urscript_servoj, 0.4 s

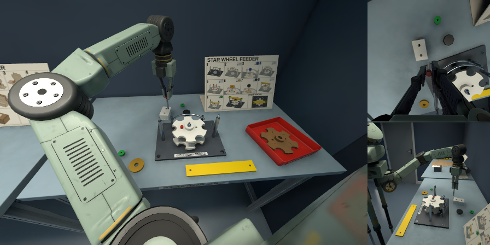R joints -26 117 81 81 64 102 -19, 727 -182 164, 1 0 -100, -67 -75 0, 13. Torso joints 609. Base. Head -25 43. Camera 230 -35 463, 66 -31 -69, -43 -90 0
servoj([-0.4497, 2.0485, 1.4072, 1.4189, 1.1186, 1.7797, -0.3287])
rq_move(228)
set_torso([0.609])
set_base([0.000, 0.000, 0.0000])
set_head([-0.4399, 0.7579])

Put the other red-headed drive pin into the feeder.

servoj([-0.4538, 2.0653, 1.2080, 1.6570, 1.0297, 1.8444, -0.2566])
rq_move(255)
